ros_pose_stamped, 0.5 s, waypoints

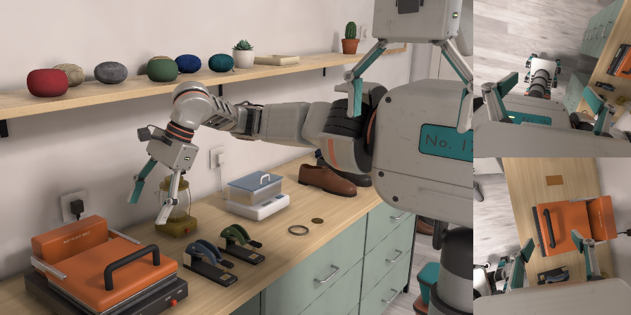R 374 -618 280, 35 -24 -91, 0 -97 26, 89. L 337 -64 551, 0 0 -100, 0 -100 0, 144. Camera 980 161 697, -73 -61 -29, -64 77 0
right_pose: {position: {x: 0.3738, y: -0.6179, z: 0.2798}, orientation: {x: 0.976, y: 0.023, z: 0.177, w: 0.127}}
right_gripper: {position: 0.0894}
left_pose: {position: {x: 0.3365, y: -0.0635, z: 0.5512}, orientation: {x: 1.000, y: 0.001, z: 0.000, w: 0.001}}
left_gripper: {position: 0.1440}

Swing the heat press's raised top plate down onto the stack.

right_pose: {position: {x: 0.3721, y: -0.6162, z: 0.2922}, orientation: {x: 0.976, y: 0.024, z: 0.173, w: 0.130}}
left_pose: {position: {x: 0.3369, y: -0.0638, z: 0.5511}, orientation: {x: 1.000, y: 0.001, z: 0.000, w: 0.001}}
